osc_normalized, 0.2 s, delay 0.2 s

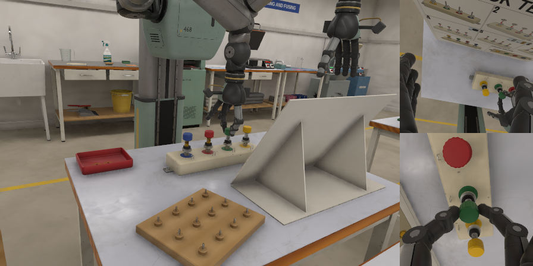R 411 -81 108, 0 0 -100, -97 25 0, 22, tips 0 -17 145, 23 104 128, 0 23 149, -23 104 128. L 621 94 311, 0 0 -100, 0 -100 0, 126, tips 0 76 145, 23 -74 147, 0 -74 147, -23 -74 147. Base. Camera 983 -712 357, -71 63 -30, 65 76 7

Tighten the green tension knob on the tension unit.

[-0.005, 0.000, 0.000, -0.008, 0.001, -0.657, 0.89, 0.000, 0.000, 0.000, 0.000, 0.000, 0.000, 0.000, 0.000, 0.000, 0.000, 0.000, 0.000, -0.002, -0.002, 0.001, 0.000, 0.000, 0.000, -1.00, 0.000, 0.000, 0.000, 0.000, 0.000, 0.000, 0.000, 0.000, 0.000, 0.000, 0.000, 0.000, 0.000, 0.000, 0.000]
